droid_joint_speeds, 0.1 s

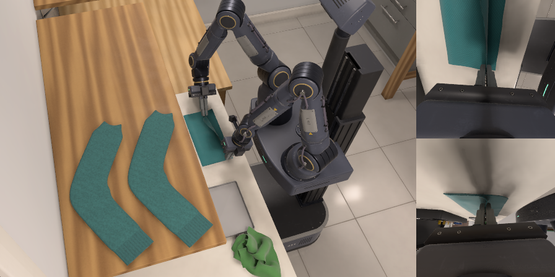R joints -4 32 -43 121 53 61 11, 352 -213 24, 9 71 -70, -99 0 -13, 2. L joints -66 37 -32 133 -5 12 -49, 324 22 19, 25 -10 -96, -97 0 -25, 2. Torso joints 463. Base. Camera 724 866 1466, -20 -54 -82, -95 30 3

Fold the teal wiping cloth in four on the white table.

[0.07, -0.07, 0.04, 0.12, 0.08, -0.08, -0.24, 1.00, -0.01, 0.00, 0.00, 0.00, 0.00, 0.00, 0.00, 1.00, 0.000, 0.000, 0.000, 0.00]
